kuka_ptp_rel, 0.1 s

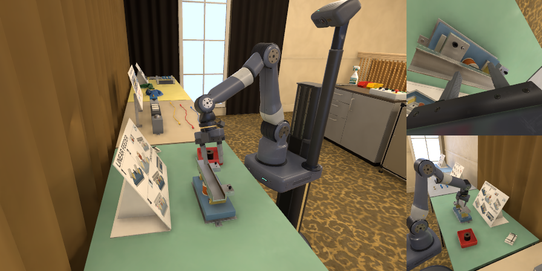R joints 0 24 93 25 65 -47, 469 88 149, 1 38 -93, -59 75 30, 56. Torso joints 492. Base. Camera 900 779 586, -45 -81 -38, -88 48 2

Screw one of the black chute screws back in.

PTP_REL {A1 -0.39, A2 -0.29, A3 0.01, A4 -1.35, A5 0.04, A6 -5.75}
